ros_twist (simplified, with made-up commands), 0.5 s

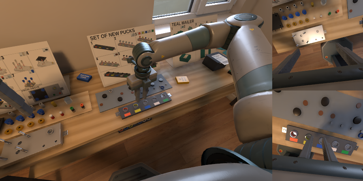R 473 -156 816, 0 0 -100, 22 -97 0, 31. L 388 297 1014, 0 0 -100, 0 -100 0, 128. Camera 129 -21 1310, 62 -19 -76, -29 -96 0

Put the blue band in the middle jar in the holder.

right_twist: {linear: {x: 0.088, y: -0.208, z: -0.001}, angular: {x: 0.01, y: 0.01, z: 0.15}}
right_gripper: {position: 0.031}
left_twist: {linear: {x: 0.000, y: -0.001, z: 0.000}, angular: {x: 0.00, y: 0.00, z: 0.00}}
left_gripper: {position: 0.128}
